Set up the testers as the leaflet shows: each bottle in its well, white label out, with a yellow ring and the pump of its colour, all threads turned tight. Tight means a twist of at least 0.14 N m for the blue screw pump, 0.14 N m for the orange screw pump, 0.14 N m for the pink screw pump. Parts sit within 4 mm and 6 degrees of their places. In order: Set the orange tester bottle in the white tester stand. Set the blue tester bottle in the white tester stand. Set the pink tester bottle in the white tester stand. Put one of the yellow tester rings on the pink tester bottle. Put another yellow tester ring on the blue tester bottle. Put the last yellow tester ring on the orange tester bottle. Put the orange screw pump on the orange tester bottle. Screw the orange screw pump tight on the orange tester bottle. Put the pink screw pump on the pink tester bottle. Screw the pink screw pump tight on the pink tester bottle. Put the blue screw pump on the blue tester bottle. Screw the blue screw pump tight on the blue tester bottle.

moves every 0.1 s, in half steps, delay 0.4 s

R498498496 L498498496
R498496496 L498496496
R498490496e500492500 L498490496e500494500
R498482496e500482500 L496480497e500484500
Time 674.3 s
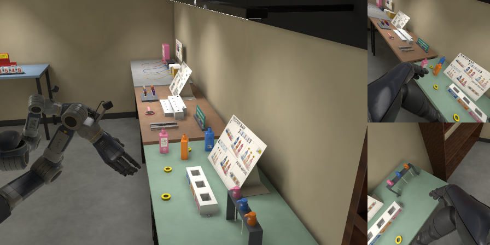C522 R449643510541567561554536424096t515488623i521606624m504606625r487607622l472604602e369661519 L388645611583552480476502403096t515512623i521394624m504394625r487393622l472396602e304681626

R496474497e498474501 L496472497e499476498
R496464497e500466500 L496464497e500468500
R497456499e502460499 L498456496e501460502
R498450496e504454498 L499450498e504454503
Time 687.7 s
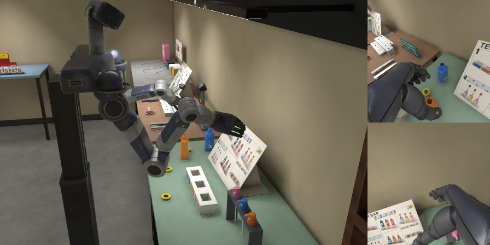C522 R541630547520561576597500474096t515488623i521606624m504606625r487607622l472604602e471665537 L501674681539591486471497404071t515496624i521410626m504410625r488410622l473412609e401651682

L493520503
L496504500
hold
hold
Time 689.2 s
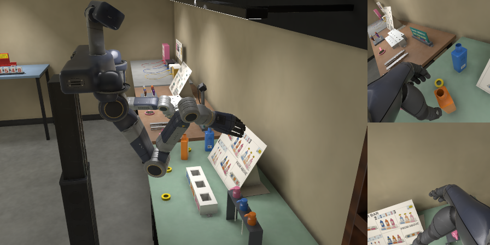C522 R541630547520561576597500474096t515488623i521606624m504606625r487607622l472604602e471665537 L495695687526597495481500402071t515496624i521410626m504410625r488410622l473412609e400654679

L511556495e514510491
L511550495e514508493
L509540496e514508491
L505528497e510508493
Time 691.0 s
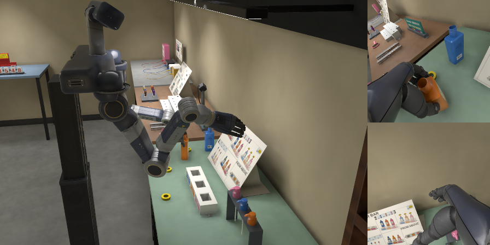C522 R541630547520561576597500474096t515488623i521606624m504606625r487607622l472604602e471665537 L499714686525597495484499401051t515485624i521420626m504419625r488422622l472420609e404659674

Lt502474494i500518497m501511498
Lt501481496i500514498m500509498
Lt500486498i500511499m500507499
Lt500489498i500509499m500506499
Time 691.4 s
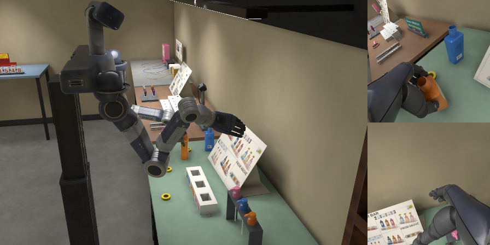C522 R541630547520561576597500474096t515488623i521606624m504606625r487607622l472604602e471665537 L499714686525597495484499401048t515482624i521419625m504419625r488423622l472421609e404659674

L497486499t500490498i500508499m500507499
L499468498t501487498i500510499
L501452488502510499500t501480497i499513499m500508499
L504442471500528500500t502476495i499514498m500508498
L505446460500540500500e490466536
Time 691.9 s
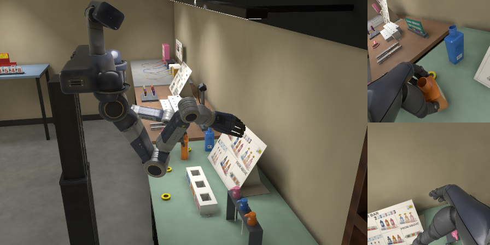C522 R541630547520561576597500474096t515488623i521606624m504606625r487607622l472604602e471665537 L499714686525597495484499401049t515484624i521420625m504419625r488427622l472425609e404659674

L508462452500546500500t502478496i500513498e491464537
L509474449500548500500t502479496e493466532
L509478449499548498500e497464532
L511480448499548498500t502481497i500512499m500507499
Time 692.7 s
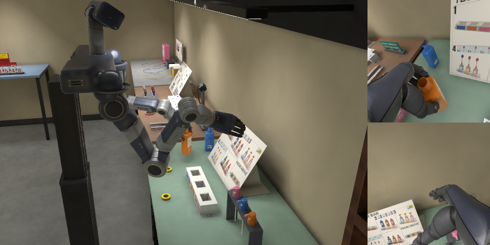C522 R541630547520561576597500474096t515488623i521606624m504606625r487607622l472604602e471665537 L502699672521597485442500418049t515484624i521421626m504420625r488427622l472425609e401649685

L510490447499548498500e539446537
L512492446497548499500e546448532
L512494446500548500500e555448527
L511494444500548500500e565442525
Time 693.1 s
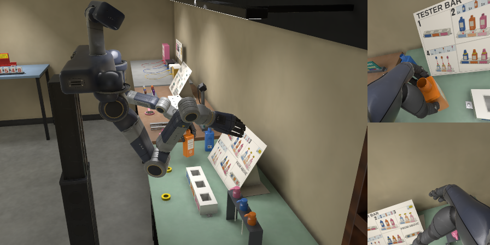C522 R541630547520561576597500474096t515488623i521606624m504606625r487607622l472604602e471665537 L505696661514597479416500445049t515484624i521421625m504420626r488427622l472425609e404641692

L510496442500548500500e576438520
L511496444500548500500e586432513
L511496444498548501500e597422503
L511496444497548499500e606414490
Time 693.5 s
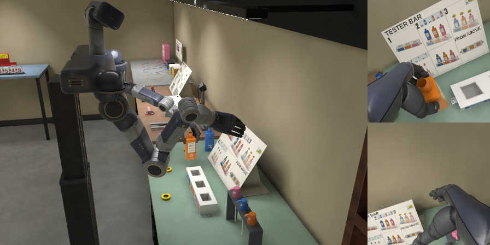C522 R541630547520561576597500474096t515488623i521606624m504606625r487607622l472604602e471665537 L507695649505597475402500480049t515484624i521421625m504420626r488427622l472425609e414629699

L512496446499546498500e598432478
L512496446502544499500e567482478
L511496444500546500500e539532480
L508496441497548499500e529556477
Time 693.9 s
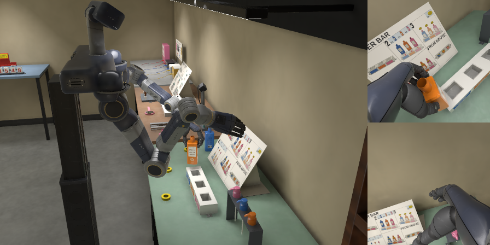C522 R541630547520561576597500474096t515488623i521606624m504606625r487607622l472604602e471665537 L510695636495597474401499517049t515484624i521421625m504420626r488427622l472425609e432614702

L508494441499550498500
L510496440500550500500
L510496442500548500500
L510496442499548498500
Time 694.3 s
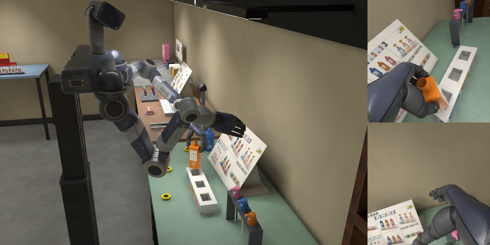C522 R541630547520561576597500474096t515488623i521606624m504606625r487607622l472604602e471665537 L513695625486597478413499550049t515484624i521421625m504420626r488427622l472425609e448609697

L512496441499548498500e559522448
L510498442500548500500e563512442
L509498443500546500500e562510435
R497498499 L507504453500538500500
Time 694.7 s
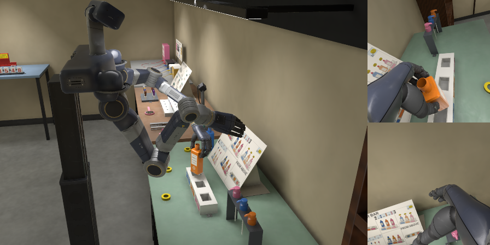C522 R541630547520561576597500474096t515488623i521606624m504606625r487607622l472604602e471665537 L515694612479596484438500578049t515484624i521421625m504420626r488427622l472425609e456619690

L505514469499526498500
L501518484499514498500
L497510495
hold
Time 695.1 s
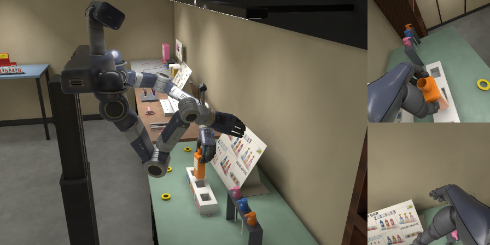C522 R541630547520561576597500474096t515488623i521606624m504606625r487607622l472604602e471665537 L518695600475596492470500595049t515484624i521421625m504420626r488427622l472425609e469623678

L498498501500500500500
hold
hold
L496506497504502498500
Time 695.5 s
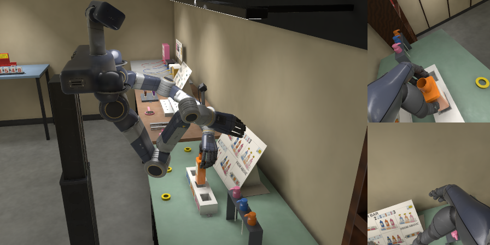C522 R541630547520561576597500474096t515488623i521606624m504606625r487607622l472604602e471665537 L519698595474597495483501598049t515484624i521421625m504420626r488427622l472425609e474626671

L495516498505504496500
L495522498
L497524499
L498532501
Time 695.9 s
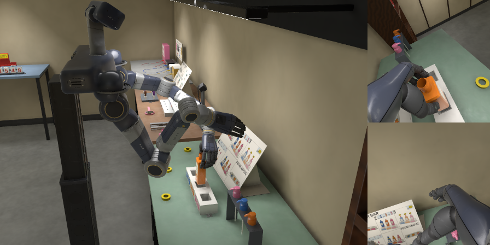C522 R541630547520561576597500474096t515488623i521606624m504606625r487607622l472604602e471665537 L519698595474596495483501599049t515484624i521421625m504420626r488427622l472425609e474626671

L498540501e502520481
L497536499e503516483
L497524499
L496510500
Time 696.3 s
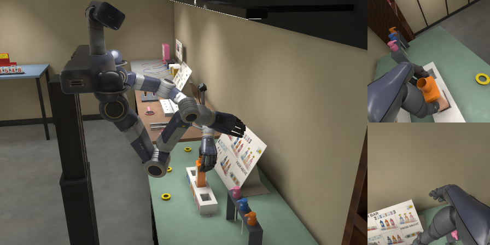C522 R541630547520561576597500474096t515488623i521606624m504606625r487607622l472604602e471665537 L518703595476597497485499599049t515484624i521421625m504420626r488427622l472425609e474628669

L498500501
hold
hold
L497500499t501486498i499508499m501505499
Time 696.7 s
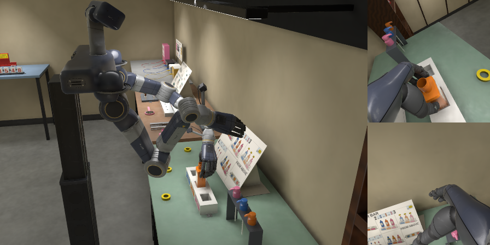C522 R541630547520561576597500474096t515488623i521606624m504606625r487607622l472604602e471665537 L518711595476597497484499599049t515484624i521421625m504420626r488427622l472425609e474632666

L497498499t500495500i500503500m500502500
L502482499t500501500i500499500m500499500r500499500l500499500
L507460501t500502500i500498500m500498500r500497500l500497500
L513430505t500503500i500497500m500496500r500496500l500496500
L515414513500496500500t500503500i500496500m500496500r500495500l500495500e509452520
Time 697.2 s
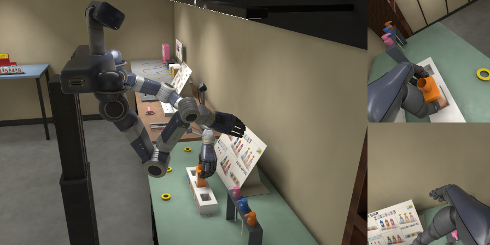C522 R541630547520561576597500474096t515488623i521606624m504606625r487607622l472604602e471665537 L518711595476597497484499599049t515485624i521421625m504420625r488427622l472425609e474632666

L517426541501486497500t500510500i500491500m500491500r500485500l500486499e494454538
L514448573501474497500i500493500m500494500l501489500e468466559
L511466594500466496500t500506500e450478568
L510478601502462495500e442482565
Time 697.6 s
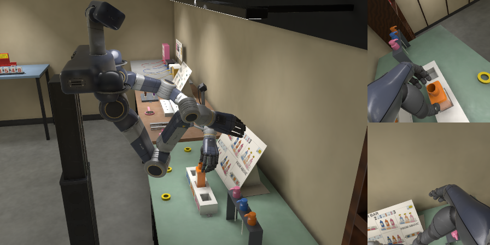C522 R541630547520561576597500474096t515488623i521606624m504606625r487607622l472604602e471665537 L521700596476597497484499599055t515488625i521418625m504417626r488424622l472422609e474628668

L508486602504462494500l500499500e442486556
L510490601504462494500e443486549
L512490601504462494500e446488541
L510494601505464496500e445492534
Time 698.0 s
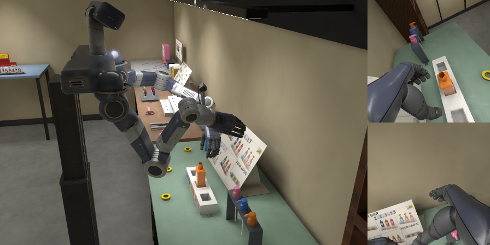C522 R541630547520561576597500474096t515488623i521606624m504606625r487607622l472604602e471665537 L525690612480598493464499593071t515497625i521410625m504411626r487410622l473410609e468620680

L510496601505464496500e454488528
L510498601504462494500e458488524
L512498601505462496500e458490520
L512498601505464496500e469490514
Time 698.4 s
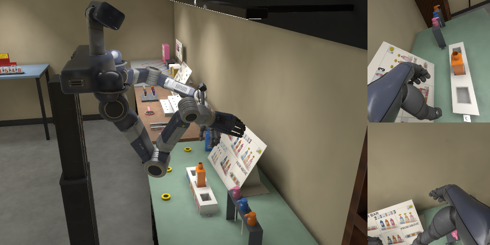C522 R541630547520561576597500474096t515488623i521606624m504606625r487607622l472604602e471665537 L528688635487599491438499579071t515497625i521410625m504411626r487410622l473409609e455617692

L511500599507464497500
L511502599507462497500
L511502599507462497500
L511506599507462497500e491492504
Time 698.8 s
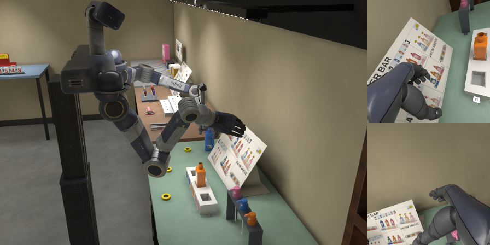C522 R541630547520561576597500474096t515488623i521606624m504606625r487607622l472604602e471665537 L531688658493599491419499558071t515497625i521410625m504411626r487410622l473409609e444614698

L511508599505462497500e501492502
L511512599505462497500e506496499
L511514594508464498500
L511514585508466498500
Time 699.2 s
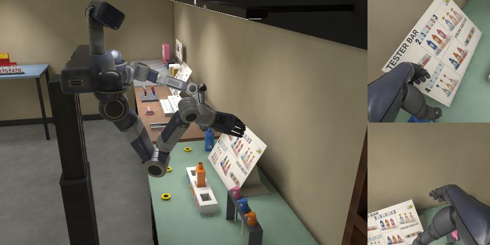C522 R541630547520561576597500474096t515488623i521606624m504606625r487607622l472604602e471665537 L534688680497600494405499532071t515497625i521410625m504411626r488410622l473409609e438613700

L509512566506474499500
L504510542504484498500
L502504519502492499500
hold
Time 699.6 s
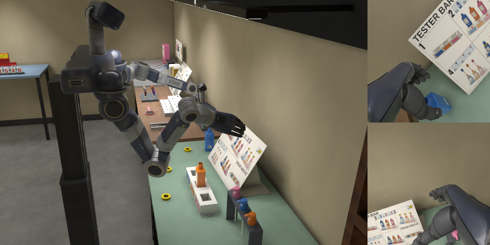C522 R541630547520561576597500474096t515488623i521606624m504606625r487607622l472604602e471665537 L537692702499600498400500505071t515497625i521410625m504411626r488410622l473409609e439612700

hold
L496496497502500499500
hold
hold
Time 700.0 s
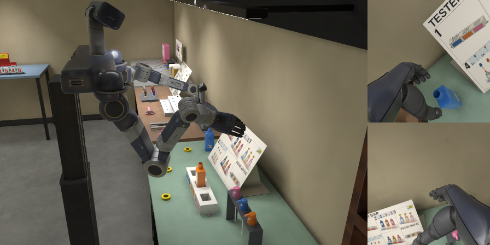C522 R541630547520561576597500474096t515488623i521606624m504606625r487607622l472604602e471665537 L538694711500600500400500493071t515497625i521410625m504411626r488410622l473409609e441613699

L498514496
L498530496e509518491
L496546495e515530489
L496558497e515542484
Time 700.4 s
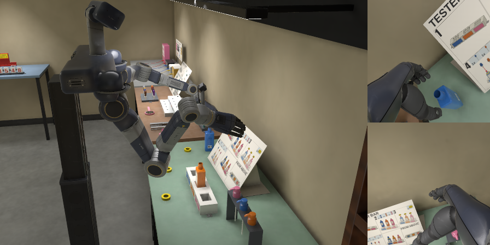C522 R541630547520561576597500474096t515488623i521606624m504606625r487607622l472604602e471665537 L538693711500600500400500493071t515497625i521410625m504411626r488410622l473409609e440613700

L498560496
L499554498
L498542496
L496530497
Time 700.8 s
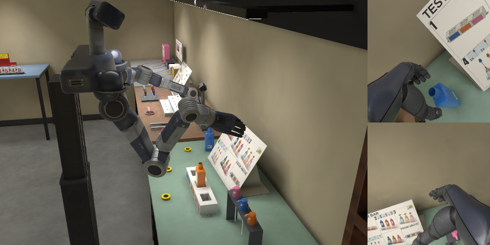C522 R541630547520561576597500474096t515488623i521606624m504606625r487607622l472604602e471665537 L538702711500600500400500493071t515497625i521410625m504411626r488410622l473409609e442617698

hold
L498502496
hold
hold
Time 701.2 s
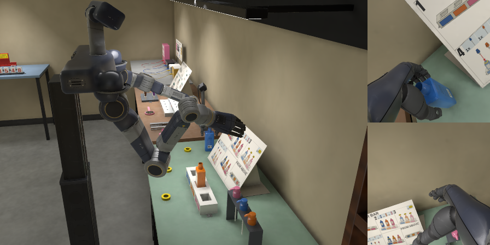C522 R541630547520561576597500474096t515488623i521606624m504606625r487607622l472604602e471665537 L538713711500600500400500493071t515497625i521410625m504411626r487410622l473409609e444626694

hold
hold
L496496497
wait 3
Lt500493500i500509500m500508500r500508500l500508500
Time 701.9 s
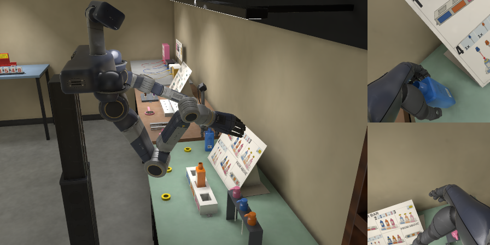C522 R541630547520561576597500474096t515488623i521606624m504606625r487607622l472604602e471665537 L538714711500600500400500493071t515497625i521410625m504411626r488410622l473409609e445628693

Lt500489500i500512500m500512500r500512500l500512500
Lt500489500i500512500m500512500r500512500
Lt500492500i500505500m500506500r500505500
Lt500501500i500501500m500501500r500504500l500502500
Lt501484498i500508499m500505498r500504500l500503500
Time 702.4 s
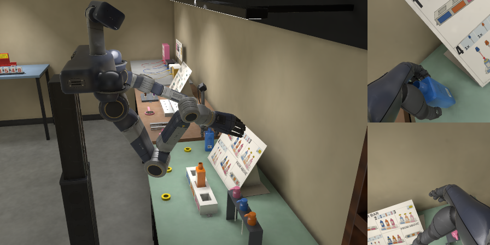C522 R541630547520561576597500474096t515488623i521606624m504606625r487607622l472604602e471665537 L538714711500600500400500493063t515493625i521415625m504415626r488414622l473415610e444628694

Lt502467492i499518497m500510497
Lt504455485i499524494m500513496
Lt503462489i499522495m500512497
Lt502466491i500521496m501514497r500505500l500504500
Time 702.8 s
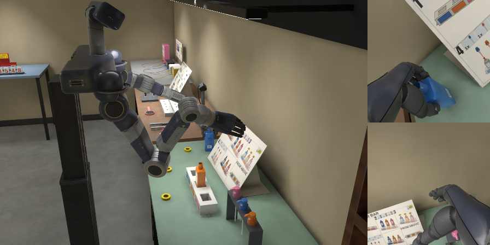C522 R541630547520561576597500474096t515488623i521606624m504606625r487607622l472604602e471665537 L538714711500600500400500493052t515488625i521421625m504421626r488423622l473422609e444628694

Lt501473494i500518497m501512498
Lt501481496i500514498m501509498r500503500
Lt500486498i500511499m500508499
Lt500490499i500509499m500507499
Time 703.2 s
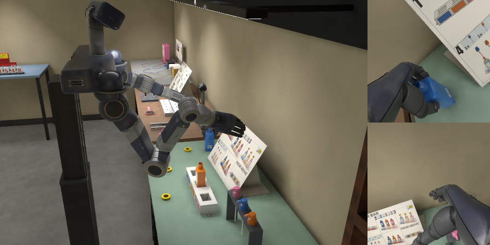C522 R541630547520561576597500474096t515488623i521606624m504606625r487607622l472604602e471665537 L538714711500600500400500493048t515484624i520421625m503421625r487426622l473424609e444628694

L498486496t500493499i500507499m500506499
L497466495500498500500i500506499m500505499
L497450488500492500500t500491499e496444520
L492448473500484500500t501486499i500507500m500505499e510412522
L488450459500478500500t501482498i499509499m500506499
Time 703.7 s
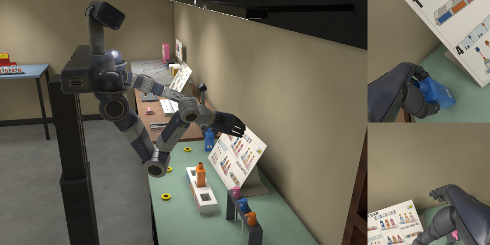C522 R541630547520561576597500474096t515488623i521606624m504606625r487607622l472604602e471665537 L538714711500600500400500493049t515487625i521422626m504422626r487430622l473428609e444628694

L486458456500478500500t501481497
L487472458498478501500t501484498e533422491
L488482459498478501500t501486498e527450487
L487486462498478501500t500488499i500508499e513478494
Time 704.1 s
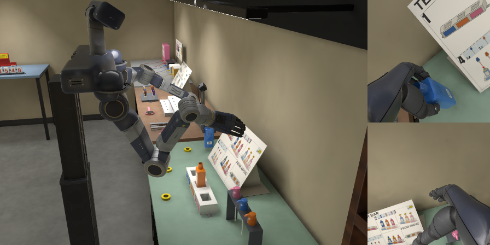C522 R541630548520561576597500474096t515488623i521606624m504606625r487607622l472604602e471665537 L537705707500600501401500485049t515487624i521423626m504422626r487429622l473428609e444616698

L487484462500478500500t500489499e496496502
L483482450500472500500i500507499m500505499e495502503
L479480428500462500500t500489499e505506497
L478480415500454500500i500506499e522514490
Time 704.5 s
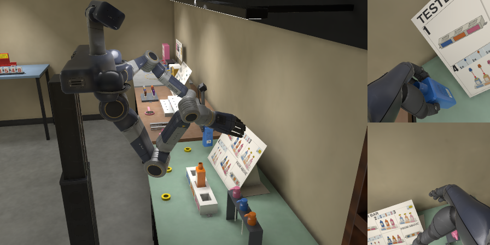C522 R541630547520561576597500474096t515488623i521606624m504606625r487607622l472604602e471665537 L535700699499600500405499470049t515486624i521422626m504422626r487429622l473428609e450597697

L476486407499452498500e534522484
L476490405500452500500e547526473
L474494406500452500500t500488499i500507499e556530465
L472496407500450500500e565530454
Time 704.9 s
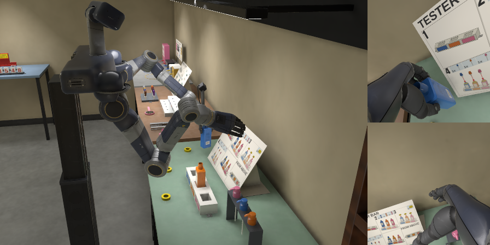C522 R541630548520561576597500474096t515488623i521606624m504606625r487607622l472604602e471665537 L531696686499600500415499447050t515487625i521423626m504423626r487429622l473428609e449597697

L471500405499450503500e566538447
L471500405499452503500e563540442
L470498404501452502500e562540434
L471498405501450502500e555544430
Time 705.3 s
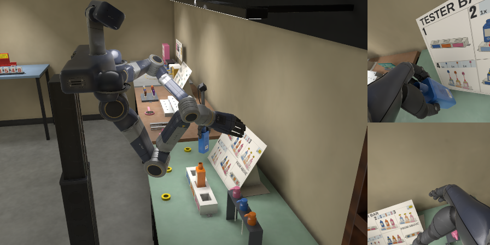C522 R541630547520561576597500474096t515488623i521606624m504606625r487607622l472604602e471665537 L526694666501600500440501420050t515487625i521423626m504423626r487429622l473428609e458602692

L471500405499450503500e549544426
L472500407498452501500e544538424
L474498411500454500500e537536423
L477506427500462500500e525534435
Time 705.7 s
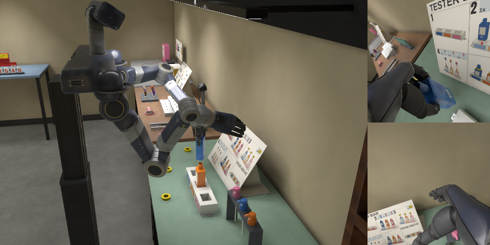C522 R541630547520561576597500474096t515488623i521606624m504606625r487607622l472604602e471665537 L520694646501600500473501404050t515487625i521423626m504423626r487429622l473428609e471610680

L485518454498476501500e514528454
L492518477498488501500e506518475
L495508494
hold
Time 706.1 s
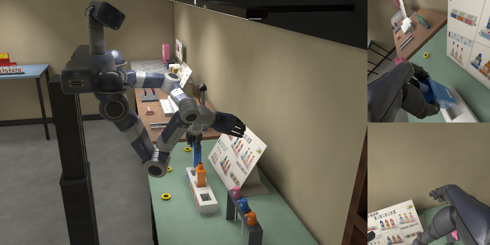C522 R541630547520561576597500474096t515488623i521606624m504606625r487607622l472604602e471665537 L515694626500600500508500400050t515487625i521423626m504423626r487429622l473428609e480619664

hold
Lt501487498
hold
hold
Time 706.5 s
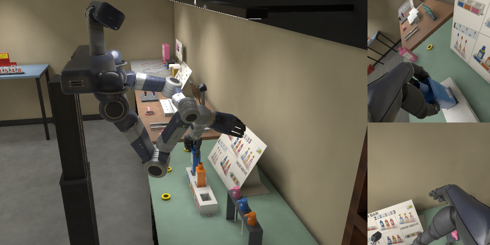C522 R541630547520561576597500474096t515488623i521606624m504606625r487607622l472604602e471665537 L513698622499600500517500401050t515487625i521423625m504423626r487429622l473428609e482624657

L499498503t501487499m501506498
Lt501486499i500508499
hold
Lt501485498
L497498499i499508499m500506499
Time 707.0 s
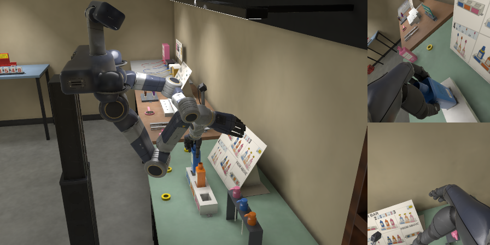C522 R541630547520561576597500474096t515488623i521606624m504606625r487607622l472604602e471665537 L513698622500600500517500401049t515487624i521423625m504422626r487429622l473428609e482623658

L497500499t501486498
L496508502
L495516503501500497500
L495522503
